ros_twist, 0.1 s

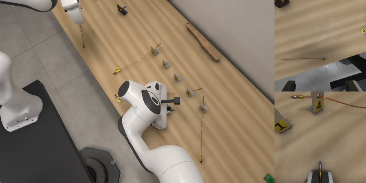R 633 -93 15, 50 -38 -77, -61 -80 0, 5. L 533 468 211, 7 -6 -100, -33 -94 3, 80. Camera 402 -320 954, 16 37 -91, 83 -55 -8

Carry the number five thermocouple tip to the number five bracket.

right_twist: {linear: {x: -0.004, y: -0.002, z: 0.035}, angular: {x: 0.00, y: 0.00, z: 0.00}}
right_gripper: {position: 0.000}
left_twist: {linear: {x: 0.000, y: 0.000, z: 0.000}, angular: {x: 0.00, y: 0.00, z: 0.00}}
left_gripper: {position: 0.080}
